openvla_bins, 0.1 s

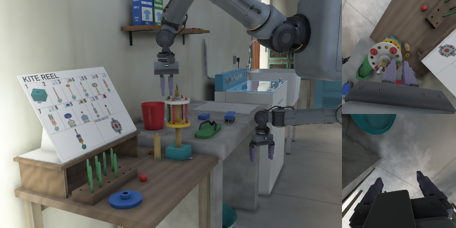R 447 217 1572, 3 98 21, 95 -9 30, 94. L -16 -85 1259, 3 98 21, -100 4 -4, 20. Base. Camera 1147, -3 -98 -21

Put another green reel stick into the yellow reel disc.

128 128 128 128 128 128 255 117 134 117 128 119 126 61 128 128 128
